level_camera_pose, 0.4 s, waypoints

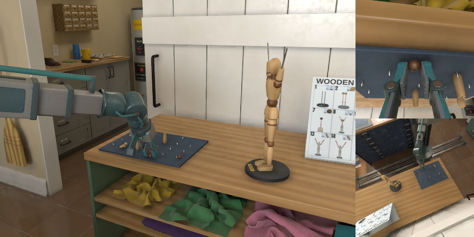R -105 445 1026, 15 87 47, -95 0 31, 19. Base. Camera 474, 0 30 95, 100 2 0
R474611507515587547405500531019 B500500500

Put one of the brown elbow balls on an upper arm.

R474611506515586548405500531000
